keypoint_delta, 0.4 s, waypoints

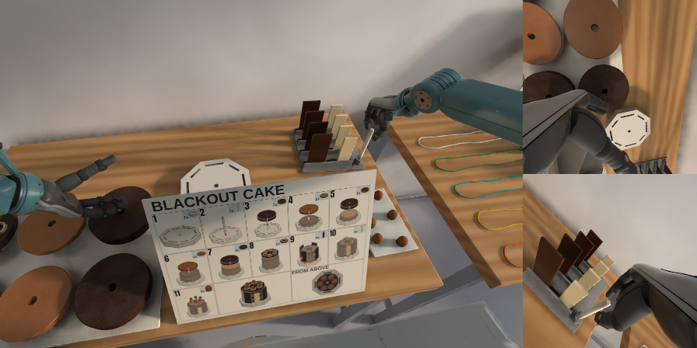R 308 494 538, 0 100 0, -18 0 98, 18, tips 15 24 124, 16 70 125, 6 43 75. L -305 434 317, 68 27 68, 19 -96 19, 96, tips 15 12 123, 21 -106 124, 4 -106 125. Base. Head -10 52. Camera 1485, 0 79 61, 100 0 0

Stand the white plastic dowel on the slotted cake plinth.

R500500500499499507501499494t500505500i500495500m500500500 L500500500 B500500500
